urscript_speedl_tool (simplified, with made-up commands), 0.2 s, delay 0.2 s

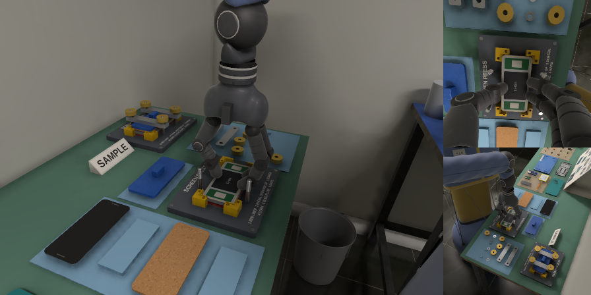R 30 311 448, 0 100 1, 93 0 -35, 36, tips 0 -30 176, 15 28 178, -15 28 178. Camera 1157, 2 50 87, 100 -4 0

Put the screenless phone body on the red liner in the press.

speedl(in_tool([0.001, 0.002, 0.002, 0.00, 0.00, 0.00]), a=5)
rq_move(220)
set_thumb([0.000, -0.030, 0.005])
set_index([0.000, 0.029, 0.005])
set_middle([0.000, 0.034, 0.010])
